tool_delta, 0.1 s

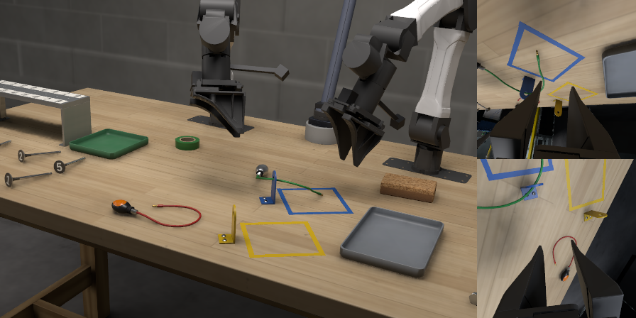R 13 336 1101, 5 89 -45, 15 -45 -88, 40. L 242 387 1105, -43 87 -24, 47 -1 -88, 40. Camera 483, 1 34 94, 100 -4 0

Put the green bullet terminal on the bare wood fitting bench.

R501500499500500500500 L505501476502502501500
